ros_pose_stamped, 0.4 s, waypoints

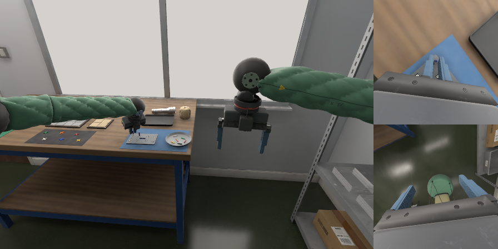R 640 -49 230, 0 0 -100, 0 -100 0, 110. L 980 481 30, 35 36 -87, 72 -70 0, 13. Camera 154 20 553, 87 17 -47, 19 -98 0
right_pose: {position: {x: 0.6395, y: -0.0490, z: 0.2302}, orientation: {x: 1.000, y: 0.000, z: -0.001, w: 0.002}}
right_gripper: {position: 0.1100}
left_pose: {position: {x: 0.9798, y: 0.4812, z: 0.0301}, orientation: {x: -0.890, y: -0.377, z: -0.237, w: 0.101}}
left_gripper: {position: 0.0132}

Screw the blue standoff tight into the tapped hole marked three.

right_pose: {position: {x: 0.6398, y: -0.0494, z: 0.2299}, orientation: {x: 1.000, y: 0.000, z: -0.001, w: 0.001}}
left_pose: {position: {x: 0.9828, y: 0.4803, z: 0.0311}, orientation: {x: -0.631, y: -0.731, z: -0.169, w: 0.197}}
left_gripper: {position: 0.0127}
